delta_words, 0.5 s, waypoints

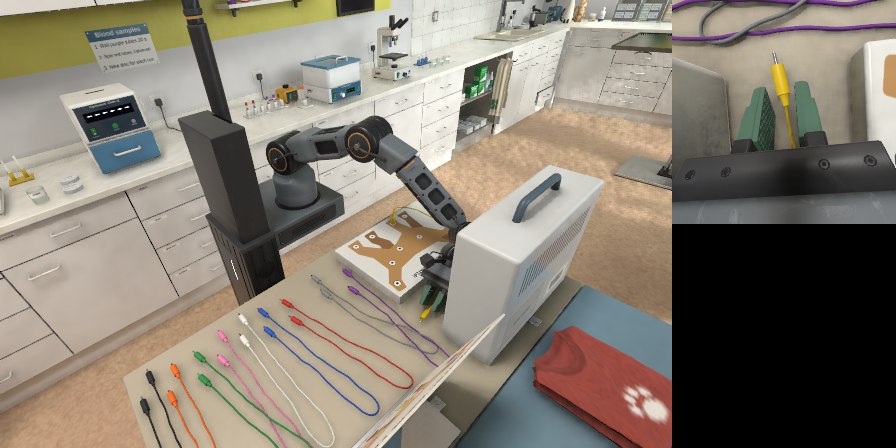R 180 676 575, -50 72 -48, -69 0 72, 22. Base. Camera 699, -5 58 81, 100 8 0

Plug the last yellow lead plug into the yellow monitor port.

R left 12 near 8 tipnear 9 tipleft 10 B500500500
